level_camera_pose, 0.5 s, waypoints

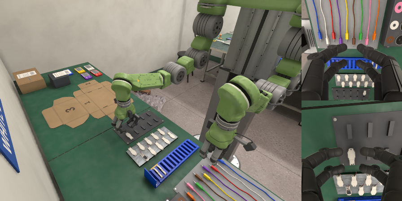R -106 585 572, 0 100 0, 77 0 63, 28, tips 19 -22 130, 18 22 131, -18 22 131, -18 -22 131. L 224 473 339, 0 100 0, -75 0 -66, 18, tips 18 17 147, 18 -17 146, -18 -17 146, -18 17 146. Base. Camera 636, 1 59 81, 100 -2 0
R474646393500600500577500563028t500500500i500500500m500500500r500500500 L556618335500600500425500434018t500500500i500500500m500500500r500500500 B500500500

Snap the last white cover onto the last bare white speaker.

R473656393500600500575500567027t500500501
